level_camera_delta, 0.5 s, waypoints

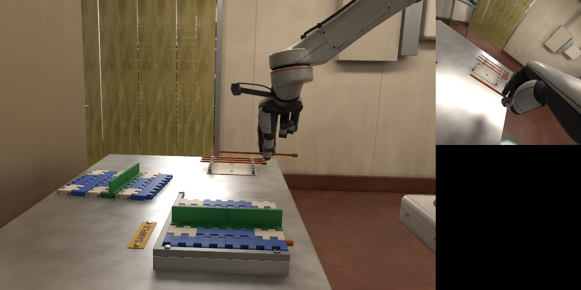R 135 216 1043, 0 97 24, 4 -24 97, 3, tips 22 55 176, 31 79 176, 8 79 176, -14 57 93, -30 56 84. Base. Camera 315, 0 19 98, 100 -2 0

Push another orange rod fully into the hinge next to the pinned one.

R566480309496499499498t501503499i500498499m500499499r500500500l500500500 B500500500
